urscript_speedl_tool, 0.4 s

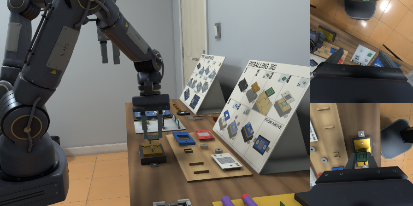R -22 276 903, 1 98 -17, -100 0 -7, 34. L -165 55 1132, 0 100 0, -48 0 88, 110. Camera 349, -1 19 98, 100 6 0

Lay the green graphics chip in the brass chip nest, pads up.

speedl(in_tool([-0.012, 0.014, 0.053, 0.03, 0.17, -0.06]), a=5) # right
rq_move(253) # right
speedl(in_tool([-0.001, 0.001, 0.000, 0.00, 0.00, 0.00]), a=5) # left
rq_move(0) # left
